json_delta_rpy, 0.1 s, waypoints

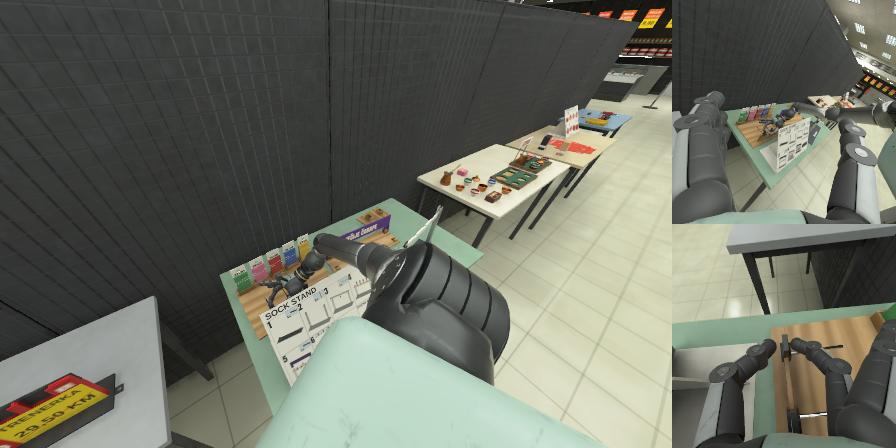R 528 -351 111, 35 74 -57, 90 -43 -1, 16, tips 0 -18 145, 23 102 129, 0 15 147, -23 102 129. L 455 157 597, 29 -95 -7, -88 -30 38, 126, tips 0 76 145, 23 -74 147, 0 -74 147, -23 -74 147. Base. Head -60 40. Camera 97 -74 892, 38 -67 -64, -87 -50 0

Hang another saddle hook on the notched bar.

{"right": {"position": {"x": 1.0, "y": 0.5, "z": 0.3}, "grip": 0.02, "thumb": {"thumb_x": 0.0, "thumb_y": 7.2, "thumb_z": 0.1}, "index": {"index_x": 0.0, "index_y": 0.0, "index_z": 0.1}, "middle": {"middle_x": 0.0, "middle_y": -7.4, "middle_z": 0.0}, "ring": {"ring_x": 0.0, "ring_y": -0.6, "ring_z": 0.8}}, "left": {"position": {"x": -0.1, "y": -0.2, "z": 0.1}, "rotation": {"roll": 0.0, "pitch": -0.1, "yaw": 0.0}}, "base": {"forward": 0.0, "left": 0.0, "turn_left": 0.1}, "head": {"pan": 0.1, "tilt": 0.0}}
